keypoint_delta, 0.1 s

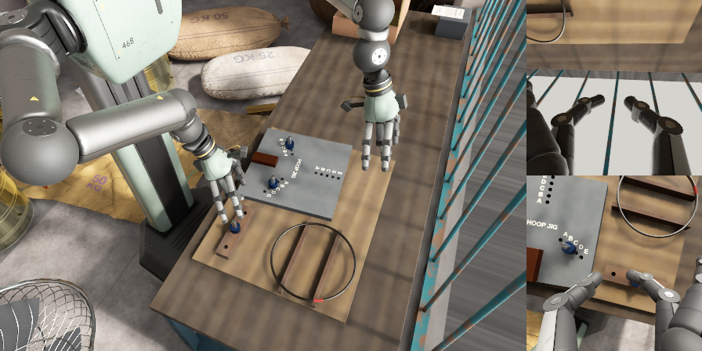R -103 774 580, 45 88 -11, -10 -7 -99, 32, tips 0 -26 145, 23 102 129, 0 24 146, -23 102 129. L 271 666 616, 31 91 -28, 52 8 85, 26, tips 0 23 145, 23 -103 129, 0 -21 146, -23 -103 129. Base. Camera 929, -4 78 62, 100 6 0

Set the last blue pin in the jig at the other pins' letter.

R479499458499502501494501493t500500500i500500501m500501500r500500501 L500500500502500504497499496t500500500i500500500m500500500r500500500 B500500500
